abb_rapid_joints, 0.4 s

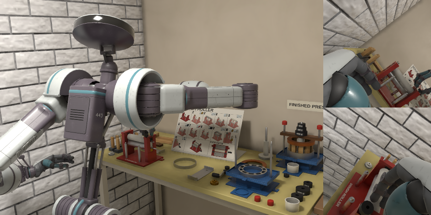R joints 102 37 -92 126 75 -52 13, 485 86 180, 0 0 -100, 18 98 0, 29, tips 22 33 153, 34 84 155, 9 83 154. L joints -47 1 44 122 140 -65 -24, 136 369 82, 46 -89 -4, -89 -46 -3, 60, tips 21 -18 153, 30 -98 155, 6 -98 154. Torso joints 515. Base. Camera -933 -864 675, 84 50 -20, 51 -86 -5
T_ROB_R: MoveAbsJ [101.9,37.0,-92.3,126.3,75.1,-52.0,12.5], vmax, fine, tool0;
T_ROB_R: g_MoveTo 29.2;
T_ROB_R: Set_thumb [21.5,33.5,153.2];
T_ROB_R: Set_index [34.1,83.6,154.7];
T_ROB_R: Set_middle [9.0,82.6,154.3];
T_ROB_L: MoveAbsJ [-46.8,1.1,43.6,121.6,140.4,-64.6,-24.0], vmax, fine, tool0;
T_ROB_L: g_MoveTo 59.8;
T_ROB_L: Set_thumb [21.5,-17.9,153.4];
T_ROB_L: Set_index [29.7,-98.3,154.8];
T_ROB_L: Set_middle [5.9,-98.0,154.5];
Set_torso [515.1];
Set_base [0.0,0.0,0.0];

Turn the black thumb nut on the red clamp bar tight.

T_ROB_R: MoveAbsJ [102.1,37.0,-92.6,129.3,72.5,-52.6,16.3], vmax, fine, tool0;
T_ROB_R: g_MoveTo 28.9;
T_ROB_R: Set_thumb [22.1,34.1,153.4];
T_ROB_R: Set_index [33.1,82.6,154.7];
T_ROB_R: Set_middle [9.3,83.2,153.9];
T_ROB_L: MoveAbsJ [-46.8,1.2,43.6,121.8,140.3,-64.5,-23.9], vmax, fine, tool0;
T_ROB_L: Set_thumb [21.5,-18.2,153.4];
T_ROB_L: Set_index [29.7,-98.5,154.8];
T_ROB_L: Set_middle [5.9,-97.9,154.5];
Set_torso [514.2];
Set_base [0.2,-0.1,0.0];
